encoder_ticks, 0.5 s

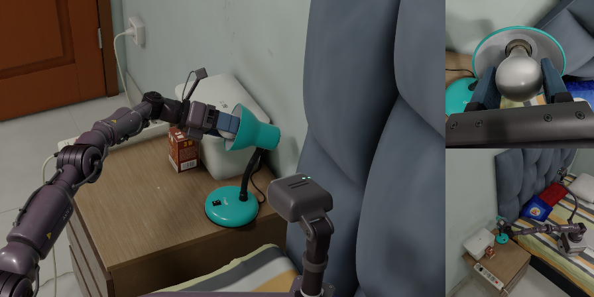R joints -5 79 -16 30 -60 62 49, 654 -156 226, 33 -88 -33, -51 -46 73, 55. Camera -603 -583 1260, 73 26 -64, 34 -94 2
1995,2943,1860,2384,1364,2754,2608,55

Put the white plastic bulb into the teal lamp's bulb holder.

1991,2967,1812,2338,1435,2756,3285,51
